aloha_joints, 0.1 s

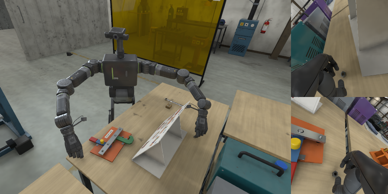R joints 86 29 -91 47 101 -47 -21, 693 -223 22, 0 0 -100, 84 54 0, 16, tips 17 26 106, 17 69 107, 6 44 74, -10 40 66, -22 39 60. L joints 94 62 -109 52 128 -45 -44, 575 537 22, 0 -1 -100, -95 32 0, 16, tips 17 -25 106, 17 -69 107, 6 -43 75, -10 -40 66, -21 -39 60. Torso joints 275. Base. Camera 1277 63 818, -82 11 -56, 10 99 6
[1.636, 1.089, -1.904, 0.910, 2.226, -0.792, -0.760, 0.16, 0.017, -0.025, 0.106, 0.017, -0.069, 0.107, 0.006, -0.043, 0.075, -0.010, -0.040, 0.066, -0.021, -0.039, 0.060, 1.506, 0.509, -1.593, 0.815, 1.768, -0.825, -0.361, 0.16, 0.017, 0.026, 0.106, 0.017, 0.069, 0.107, 0.006, 0.044, 0.074, -0.010, 0.040, 0.066, -0.022, 0.039, 0.060, 0.275, 0.000, 0.000, 0.000]

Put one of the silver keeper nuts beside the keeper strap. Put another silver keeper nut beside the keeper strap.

[1.654, 1.088, -1.946, 0.957, 2.160, -0.717, -0.609, 0.16, 0.017, -0.025, 0.106, 0.017, -0.069, 0.107, 0.006, -0.043, 0.075, -0.010, -0.041, 0.066, -0.021, -0.039, 0.060, 1.469, 0.498, -1.581, 0.791, 1.764, -0.799, -0.384, 0.16, 0.017, 0.027, 0.106, 0.017, 0.067, 0.107, 0.006, 0.044, 0.074, -0.010, 0.040, 0.066, -0.021, 0.039, 0.060, 0.275, 0.000, 0.000, 0.000]
